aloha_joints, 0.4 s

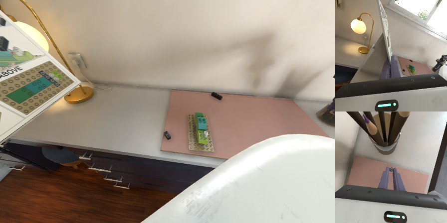R joints 65 123 -72 77 -94 86 -101, 82 -801 119, -16 -27 -95, -86 52 0, 14. L joints 106 121 -65 123 153 -64 -7, 317 329 385, 66 -72 -22, -56 -66 50, 3. Torso joints 269. Base. Camera 140 -41 440, 61 -36 -71, -50 -86 0
[1.844, 2.119, -1.140, 2.145, 2.675, -1.110, -0.122, 0.02, 1.136, 2.139, -1.258, 1.352, -1.643, 1.496, -1.767, 0.11, 0.269, 0.000, 0.000, 0.000]

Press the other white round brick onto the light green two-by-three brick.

[1.852, 2.124, -1.151, 2.148, 2.683, -1.100, -0.133, 0.00, 1.150, 2.221, -1.190, 1.731, -1.631, 1.602, -1.464, 0.00, 0.269, 0.000, 0.000, 0.000]
